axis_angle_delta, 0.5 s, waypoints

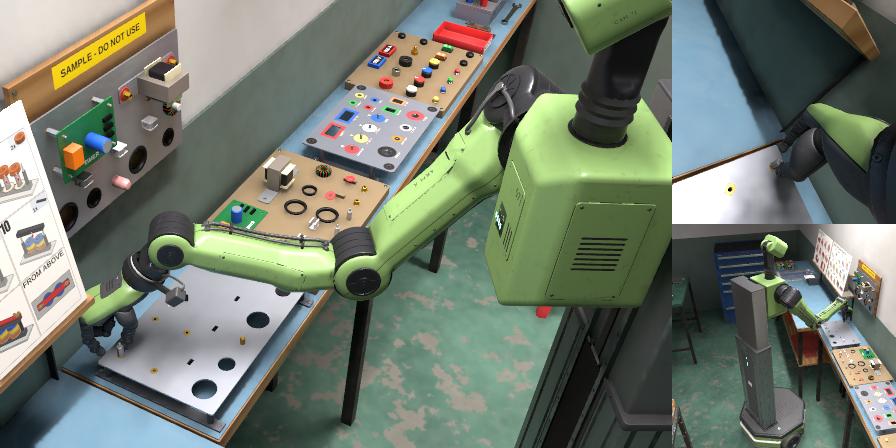R 669 -87 37, 0 0 -100, 98 18 0, 9, tips 9 29 125, 15 62 126, 7 43 75, -10 40 66. Base. Camera 442 779 1011, -9 -77 -63, -100 6 8

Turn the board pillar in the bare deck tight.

position: -1.6 -1.4 0.0; rotation: 0.03 -0.06 -1.00 2.5; gripper: 0.5; thumb: 0.6 0.3 0.0; index: -0.1 -0.1 0.0; middle: 0.0 0.0 -0.1; ring: 0.0 0.0 0.0
base: 0.0 0.0 0.1
